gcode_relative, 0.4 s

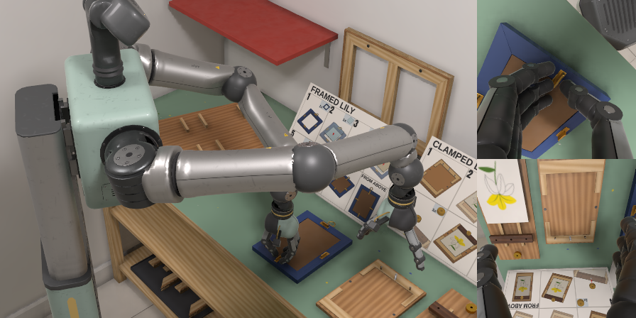R 661 -274 234, -1 0 -100, -47 88 0, 126, tips 0 -82 141, 23 80 144, 0 80 143, -23 79 144. L 455 -39 43, -1 0 -100, -86 51 1, 6, tips 0 13 146, 23 -11 147, 0 -11 147, -23 -11 147. Base. Camera -1 -1373 1443, 20 77 -61, 97 -25 -1

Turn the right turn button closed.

T2 G91 G1 X11.6 Y-2.5 Z9.5 A-0.5 B-0.4 C-24.4 S7.5
T2 M100 (thumb) 0.0 0.2 -1.3
T2 M100 (middle) 0.0 -1.0 0.1
